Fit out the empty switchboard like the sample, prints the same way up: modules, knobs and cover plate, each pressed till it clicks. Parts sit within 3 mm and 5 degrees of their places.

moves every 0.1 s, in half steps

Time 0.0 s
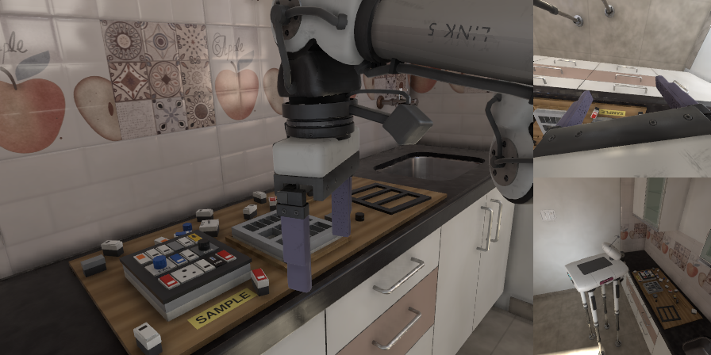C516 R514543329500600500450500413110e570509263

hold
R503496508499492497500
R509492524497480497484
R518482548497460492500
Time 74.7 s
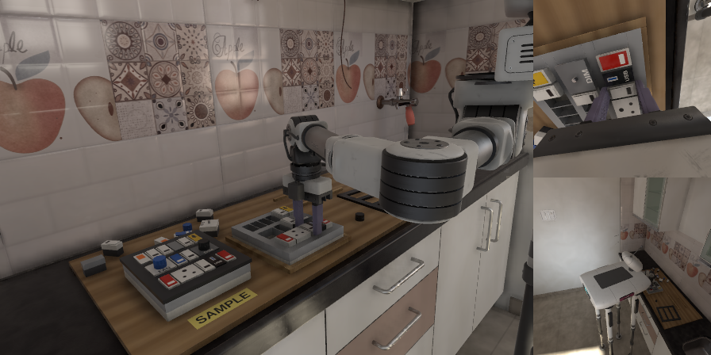C516 R521583434500600500566500425052e546529347

hold
R502496501500500500500
R500482500
R497464501500498500505
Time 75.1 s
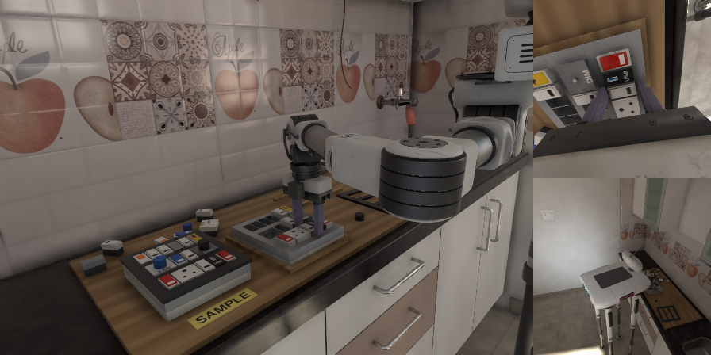C516 R521582434500600500566500425052e546528347

R479444508500492500500
R457434518500484500500
R423448533500470500500
R398474546500458500500
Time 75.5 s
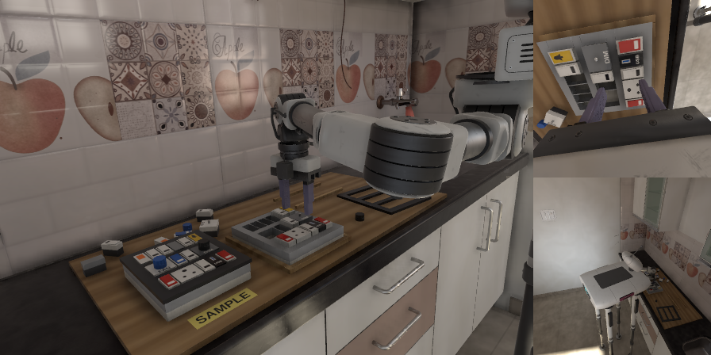C516 R512570437500600500574500433057e541521352

R382494551500454500500
R377502552500452500500e444496580
R377502552499452502500e445502587
R377504552499452502500
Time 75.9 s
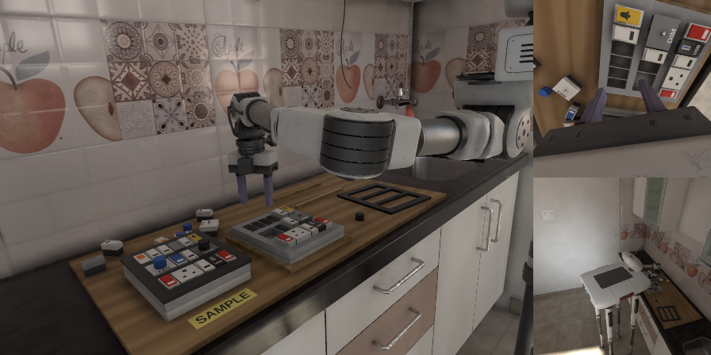C516 R488569448501600500592499461057e530520369

R379506552499452502500
R381510549499452502500
R394526544498458504500
R413542537498466504500
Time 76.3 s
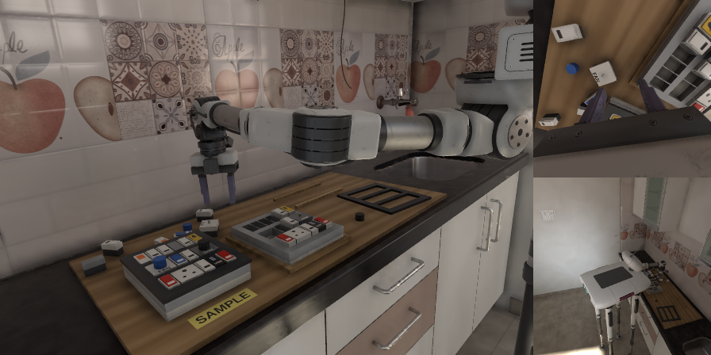C516 R464570458501600500600499492057e521520389

R448550522499480502500
R479546508
R496530500
hold
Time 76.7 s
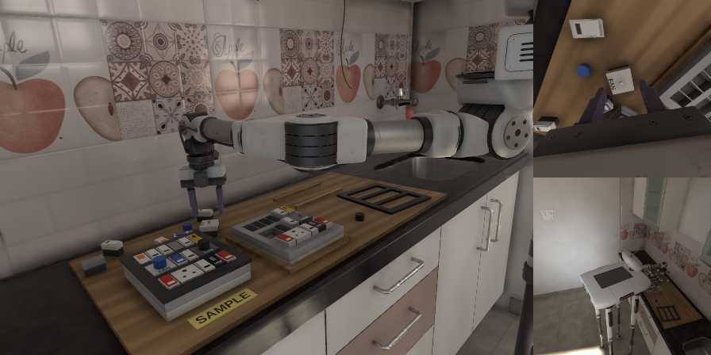C516 R458579461501600500600499501057e519524396

hold
hold
R497516501
R497530501500498500500
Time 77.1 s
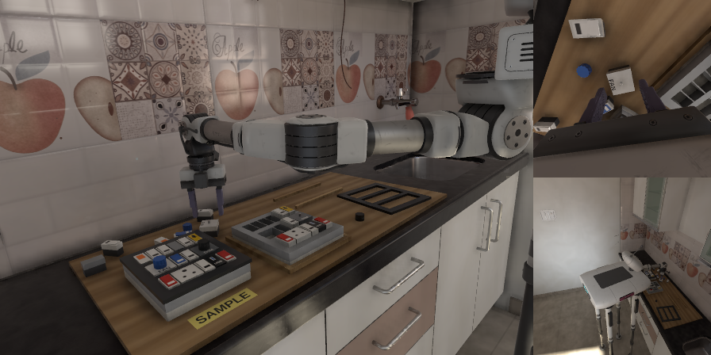C516 R457580461500600500600500501057e519524396

R497540501
R499534502500500500473
R500520500
R500508500
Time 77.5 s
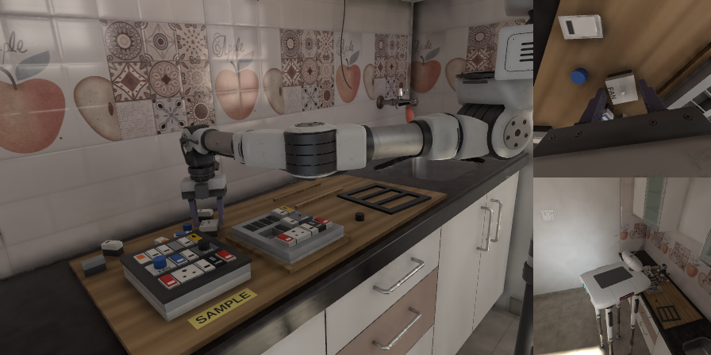C516 R457586461500600500600500501057e519528396

hold
hold
hold
R500498500
R500484500
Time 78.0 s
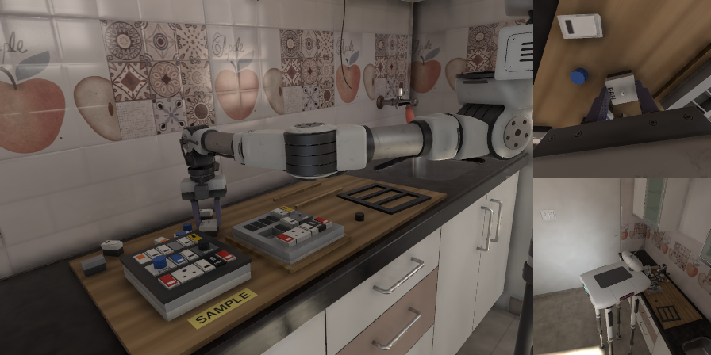C516 R457586461500600500600500501044e519528396

R500462500
R500428500500498500500
R503406497500492500500
R522412486499464502500
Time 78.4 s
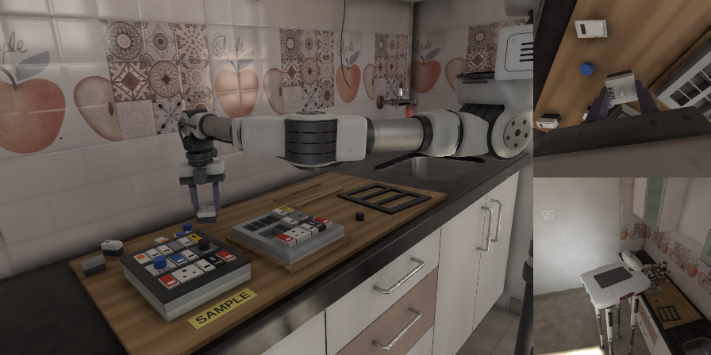C516 R457574461500600500600500503044e519521396

R544438472499432502500
R554468463500414500500
R557488462501410498500
R558498465500408500500
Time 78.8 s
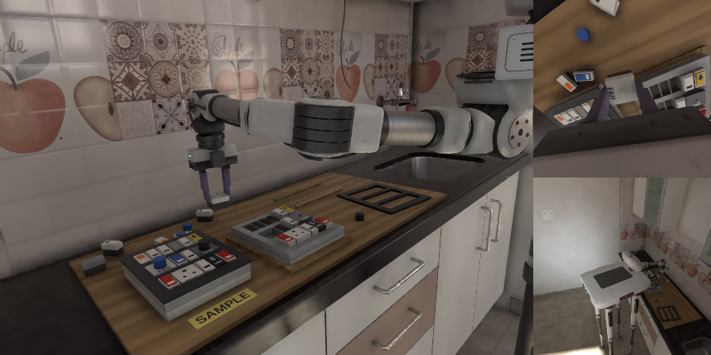C516 R467565454500600500584500554044e523516384

R558500465500406500500
R559500463500406500500e528498440
R559500463501406498500
R559500463499408497500
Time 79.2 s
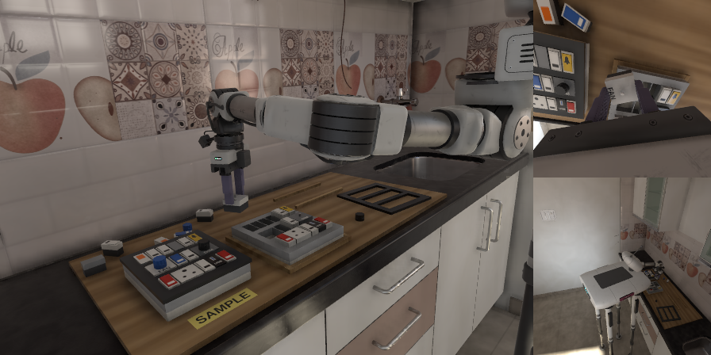C516 R479566447499600500533500594044e529515372

R559498463498408499500
R557500462498406499500
R556502464500408500500
R553514467500414500500
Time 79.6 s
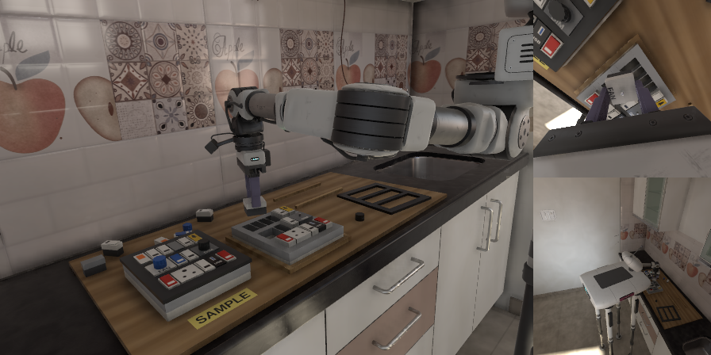C516 R491566440500600500469500595044e536511361

R549526470500424500500
R533536480500448500500
R516538490501474498500
R503526497
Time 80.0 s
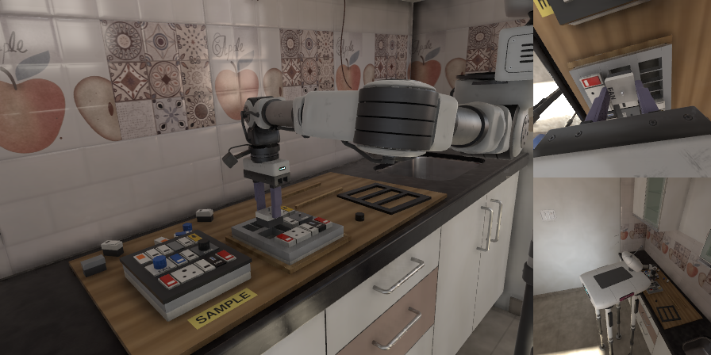C516 R498571435499600500436500577044e540512355

R500510500498498499500
hold
hold
R500510500
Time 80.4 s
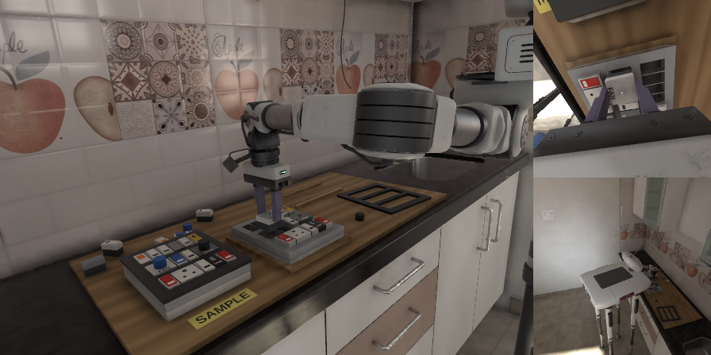C516 R498574435500600499434500576044e540512356

R500520500
R500526500e496524498
R499526502502500501500e500520496
R499526502e499516497
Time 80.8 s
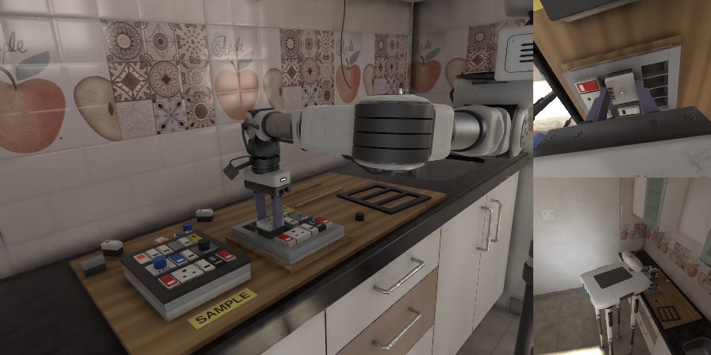C516 R498578435500600500435500576044e540515355

R500526500
R500526500
R500532500
R500528500
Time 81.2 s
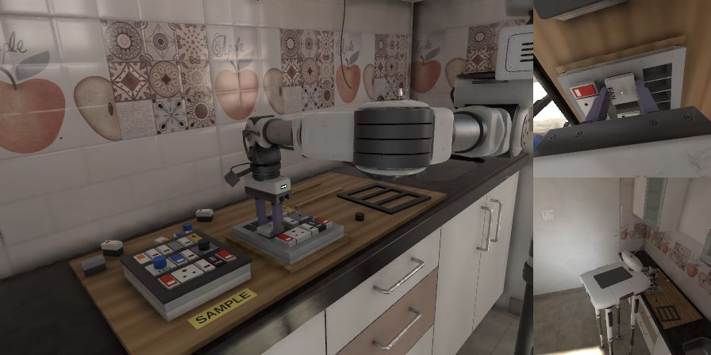C516 R498581435499600500435499576044e539517355

R500534500
R500534500
hold
hold
R500514500
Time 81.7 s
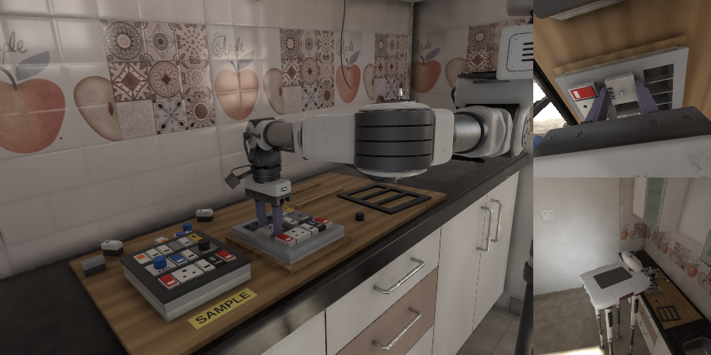C516 R498583435499600500435499576044e539518355

R500502500499500497510
R500500500499500497508
hold
hold
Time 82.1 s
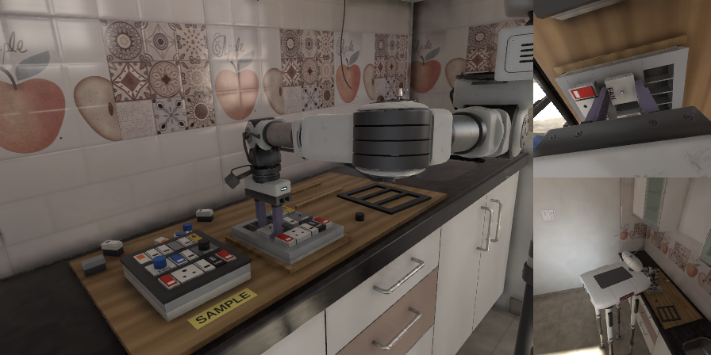C516 R498583435500600500435500576051e539517355

hold
hold
R500498500
R500486500
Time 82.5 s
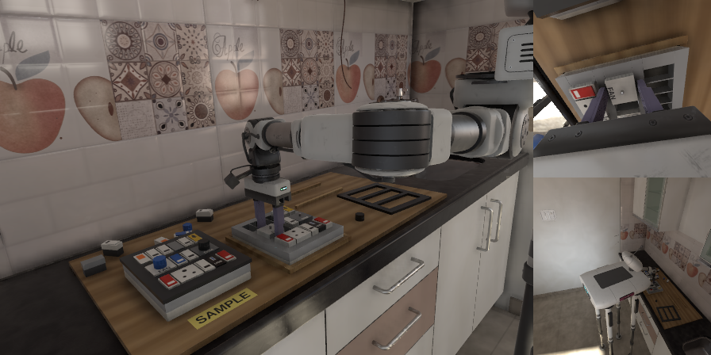C516 R498583435500600500435500576052e539517355

R500472500
R500454500
R500442500
R500446500
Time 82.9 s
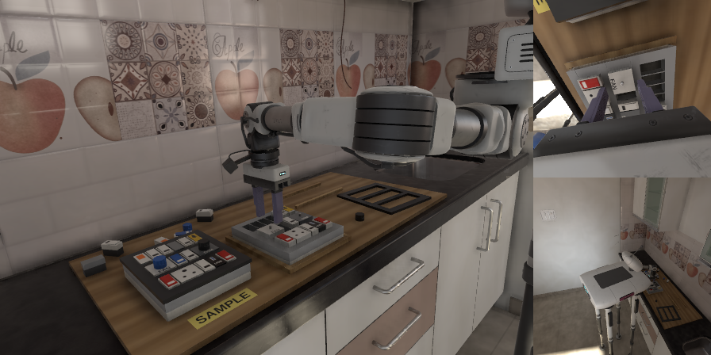C516 R498574435500600500435500576052e540513355

R500460500
R500480500
hold
R500500500
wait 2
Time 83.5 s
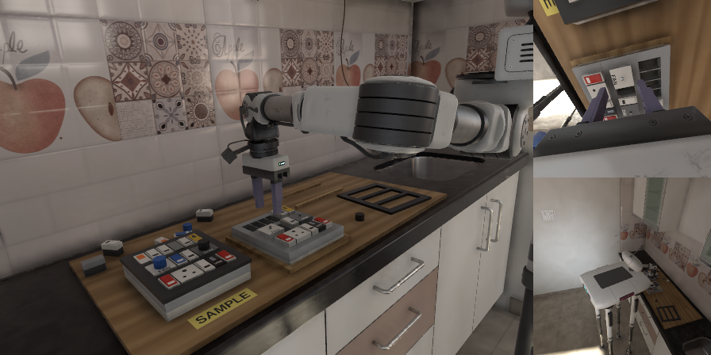C516 R498569435500600500435500576052e540510356

B500503499
B501508497
B503513494
B504518491
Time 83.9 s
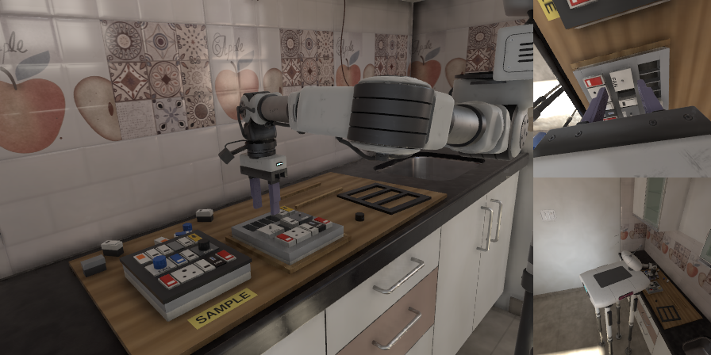C516 R496569434500600500435500576052e538510355

B505523489
B505528487
B506533486
B507536484
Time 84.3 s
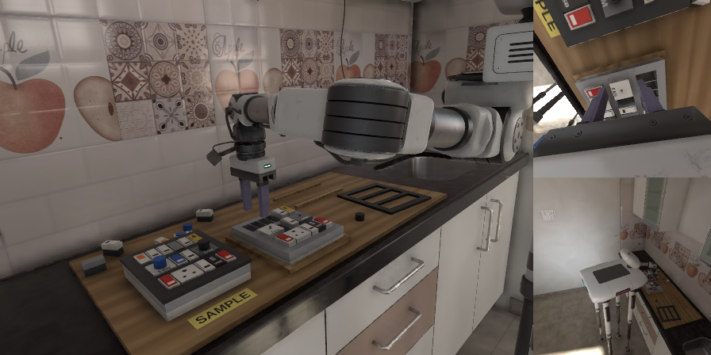C516 R490569432500600500438500579052e530510351

B508539482
B509541480
B509544480
B510545480
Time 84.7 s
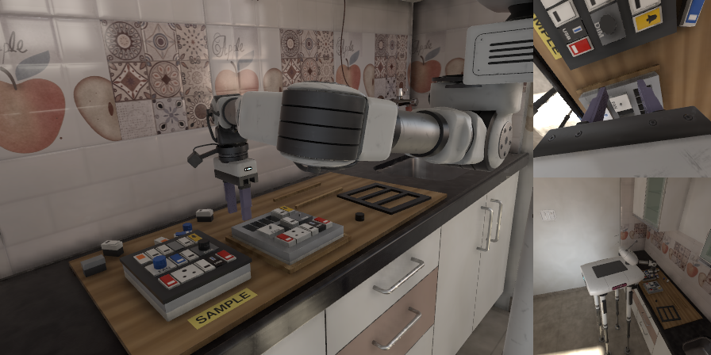C516 R480569429500600500443500582052e516510346

B510545479
B510545479
B509544479
B508543480
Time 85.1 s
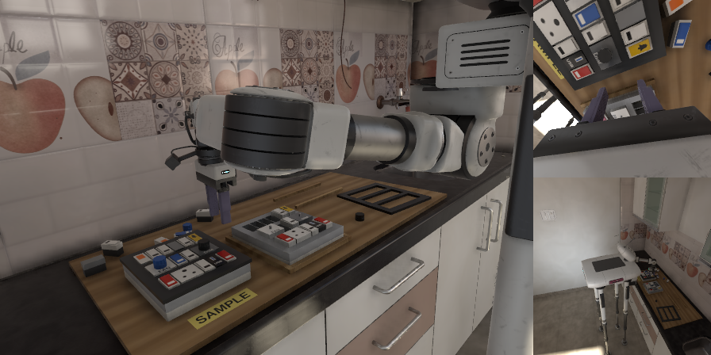C516 R470569426500600500448500585052e500510342

B508540481
B508538483
B507534484
B506531486
